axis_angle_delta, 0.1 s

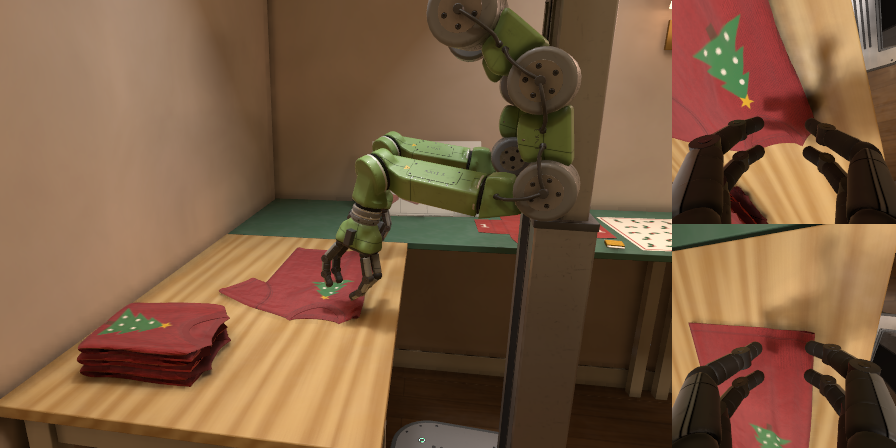R 333 -194 66, 25 2 -97, -96 -10 -25, 47, tips 19 -31 146, 18 31 146, -18 31 146, -18 -32 146. L 296 167 65, 25 2 -97, -91 34 -23, 45, tips 18 30 146, 18 -30 146, -18 -30 146, -18 31 146. Base. Camera 58 1087 467, 26 -93 -27, -96 -27 -1

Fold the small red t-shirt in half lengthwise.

right position: 0.8 0.1 0.0; rotation: -0.07 1.00 0.00 2.1; gripper: 4.7; thumb: 0.0 0.0 0.0; index: 0.0 0.0 0.0; middle: 0.0 0.0 0.0; ring: 0.0 0.0 0.0
left position: 0.9 0.0 0.0; rotation: 0.22 0.20 -0.95 9.3; gripper: 4.5; thumb: 0.0 0.0 0.0; index: 0.0 0.0 0.0; middle: 0.0 0.0 0.0; ring: 0.0 0.0 0.0
base: 0.0 0.0 0.0
